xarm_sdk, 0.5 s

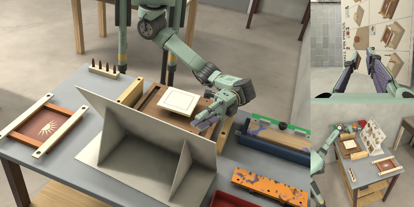R 922 93 154, 63 -77 -1, 0 1 -100, 21. Base. Camera 1634 -150 792, -78 11 -62, 9 99 6
arm.set_servo_cartesian([921.8, 92.8, 154.0, -90.4, 0.4, -140.8])
arm.set_gripper_position(152)
base.move(0.0, 0.0, 0.0)

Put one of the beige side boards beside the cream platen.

arm.set_servo_cartesian([914.0, 107.9, 150.0, -97.8, -8.7, -130.5])
arm.set_gripper_position(280)
base.move(0.4, 0.0, 0.0)
